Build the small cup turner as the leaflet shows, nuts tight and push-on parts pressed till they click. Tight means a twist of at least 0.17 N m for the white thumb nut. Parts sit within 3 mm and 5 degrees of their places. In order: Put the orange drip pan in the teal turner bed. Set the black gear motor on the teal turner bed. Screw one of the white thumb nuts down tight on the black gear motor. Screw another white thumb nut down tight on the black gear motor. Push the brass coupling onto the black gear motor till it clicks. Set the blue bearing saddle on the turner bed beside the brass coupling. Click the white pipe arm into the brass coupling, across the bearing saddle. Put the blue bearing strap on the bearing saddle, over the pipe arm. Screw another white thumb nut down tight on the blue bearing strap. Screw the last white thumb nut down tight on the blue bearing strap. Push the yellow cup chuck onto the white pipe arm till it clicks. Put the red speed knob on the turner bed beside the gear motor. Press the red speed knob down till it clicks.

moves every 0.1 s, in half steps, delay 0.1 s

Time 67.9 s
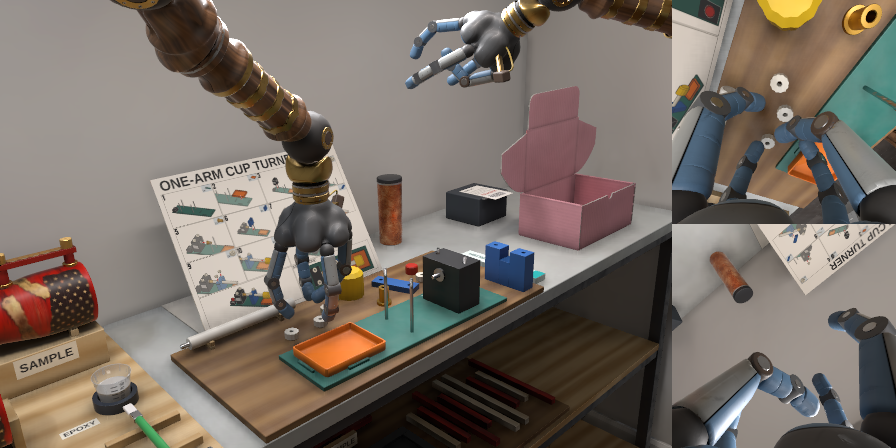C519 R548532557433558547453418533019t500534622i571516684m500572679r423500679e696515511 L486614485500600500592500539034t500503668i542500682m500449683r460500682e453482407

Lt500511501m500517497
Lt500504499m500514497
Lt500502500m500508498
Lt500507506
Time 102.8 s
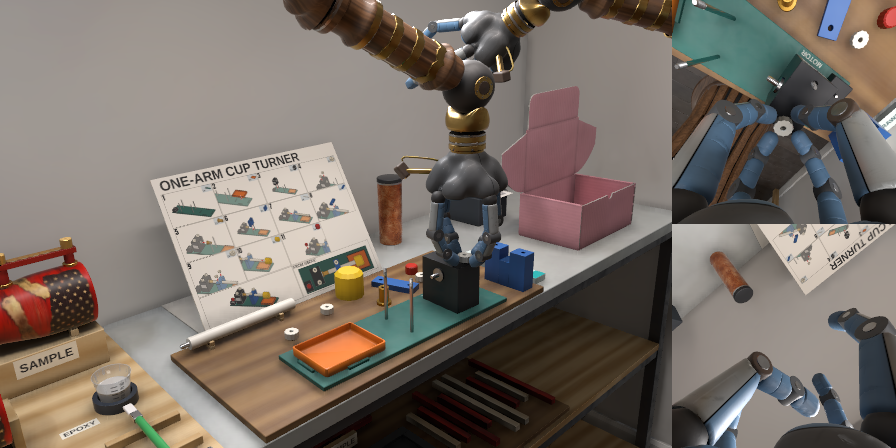C519 R548532557433558547453418533018t500534622i571516684m500572679r423500679e696515511 L550598493500600500438500579032t500526679i525500678m500474678r474501679e475477441

L501500496500396500500e494546473
L500500498500396500500
L500500498502398500500m500499500r500499500
L499500496502398502500e500550469
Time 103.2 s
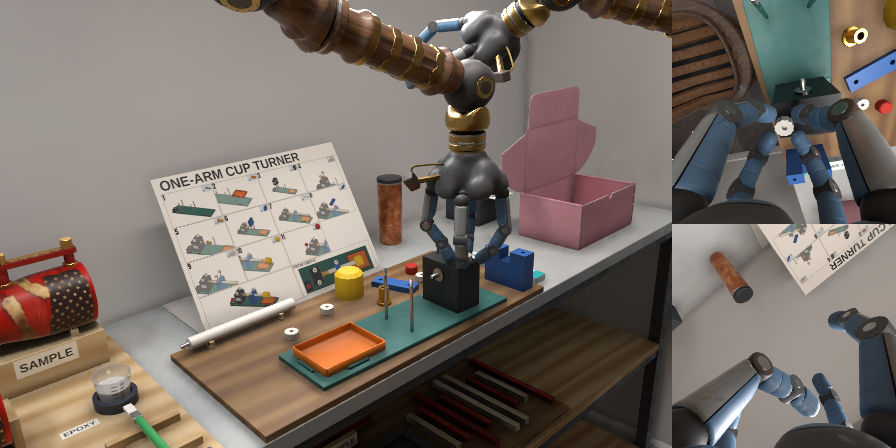C519 R548532557433558547453418533018t500534621i571516684m500572679r423500679e696515511 L550598493500600499401500512033t500526679i526500679m500474679r474501679e474488434

L499498496500396502500
L502498498500396500500e506550470
L500500498502396500500
L499500496502396500500e511556465
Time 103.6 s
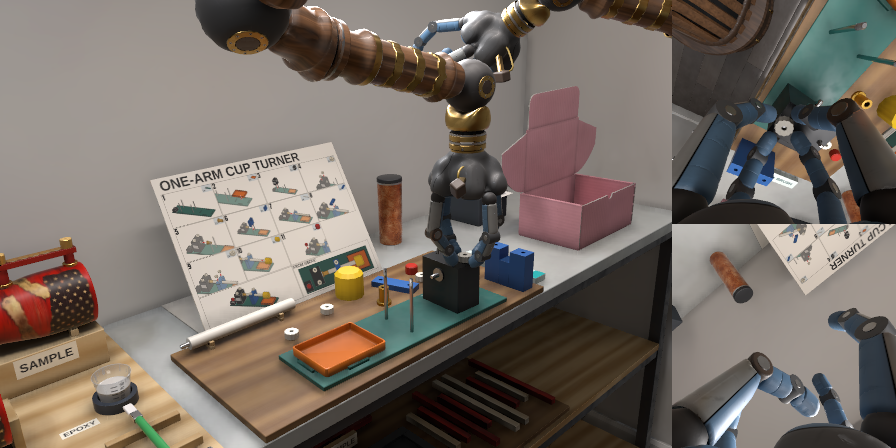C519 R548532557433558547453418533019t500534622i571516684m500572679r423500679e696515511 L550598493499600500421499438033t500526679i526500679m500473679r474500679e475499427

L499500496500394500500
L502498498500392502500e521558465
L502500498502392502500
L502500498502392502500e529560463
